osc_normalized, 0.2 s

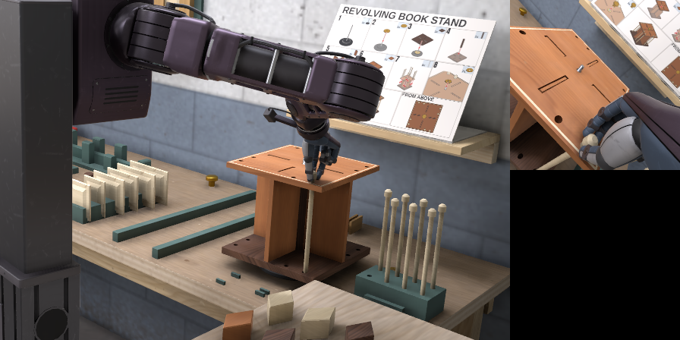R 481 -143 265, 1 2 -100, 95 31 2, 8, tips 13 28 105, 20 49 106, 5 49 105, -8 36 47, -18 35 43. Base. Camera -660 -1161 696, 67 70 -27, 73 -68 6

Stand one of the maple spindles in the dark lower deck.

[-0.002, 0.001, -0.007, 0.000, 0.000, 0.000, 0.81, -0.006, -0.069, 0.019, 0.006, 0.037, 0.012, 0.005, 0.031, 0.012, 0.000, 0.000, 0.000, 0.000, 0.000, 0.000, 0.000, 0.000, 0.000]
